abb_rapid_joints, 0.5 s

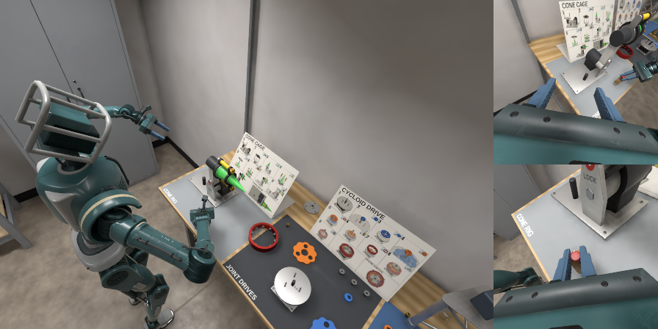R joints 68 65 -107 117 -119 12 3, 415 -142 63, 39 67 -63, 86 -51 0, 16. L joints 101 86 -97 124 -78 39 -12, 457 246 300, 57 -58 -58, -72 -70 -1, 74. Torso joints 485. Base. Camera 34 -837 1088, 52 53 -67, 75 -66 5
T_ROB_R: MoveAbsJ [68.4,64.6,-106.9,116.8,-119.0,12.2,2.6], vmax, fine, tool0;
T_ROB_R: g_MoveTo 16.5;
T_ROB_L: MoveAbsJ [100.7,86.1,-96.8,124.3,-77.8,38.7,-12.3], vmax, fine, tool0;
T_ROB_L: g_MoveTo 73.7;
Set_torso [484.8];
Set_base [0.0,0.0,0.0];

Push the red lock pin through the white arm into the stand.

T_ROB_R: MoveAbsJ [79.1,68.8,-107.9,124.0,-109.3,18.7,-0.3], vmax, fine, tool0;
T_ROB_R: g_MoveTo 8.4;
T_ROB_L: MoveAbsJ [100.6,86.1,-96.9,124.4,-77.9,38.6,-12.3], vmax, fine, tool0;
Set_torso [485.9];
